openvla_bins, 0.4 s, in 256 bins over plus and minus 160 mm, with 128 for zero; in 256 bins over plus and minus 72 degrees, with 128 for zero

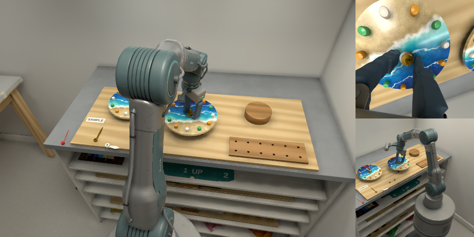R 41 -36 1034, -5 63 78, -69 -59 43, 36. Base. Camera 789, -5 -71 -71

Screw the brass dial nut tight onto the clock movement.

124 135 121 123 65 66 102 128 128 128
